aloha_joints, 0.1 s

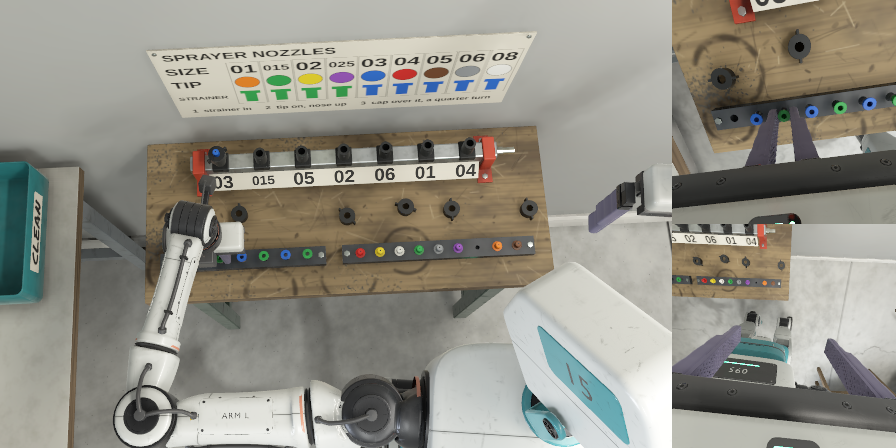R joints 152 22 -96 80 -34 115 -112, 300 -100 494, 0 0 -100, 0 -100 0, 128. L joints 97 100 -105 107 86 -84 14, 315 531 47, 0 0 -100, 11 -99 0, 18. Torso joints 386. Base. Camera 46 279 1399, 25 2 -97, 6 -100 -1
[1.700, 1.741, -1.826, 1.868, 1.509, -1.459, 0.241, 0.14, 2.651, 0.389, -1.670, 1.388, -0.589, 2.014, -1.957, 1.00, 0.386, 0.000, 0.000, 0.000]

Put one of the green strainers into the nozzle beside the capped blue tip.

[1.718, 1.740, -1.774, 1.872, 1.526, -1.527, 0.244, 0.12, 2.651, 0.390, -1.670, 1.389, -0.589, 2.014, -1.957, 1.00, 0.386, 0.000, 0.000, 0.000]
